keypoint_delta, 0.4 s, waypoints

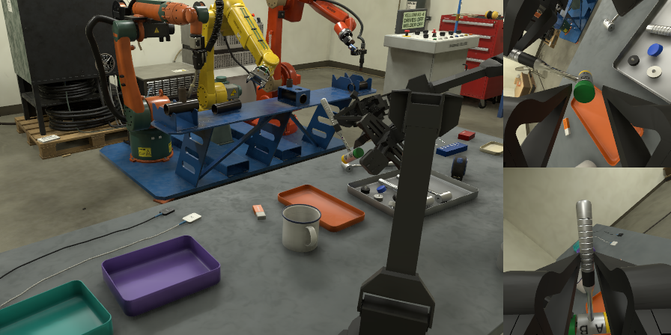R 224 358 1172, -87 10 -49, -34 59 73, 15. L 280 421 1096, -38 59 71, 70 68 -20, 37. Camera 582, 0 39 92, 100 -1 0

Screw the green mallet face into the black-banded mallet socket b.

R500500500496506508503494493 L501502500501500499501500501
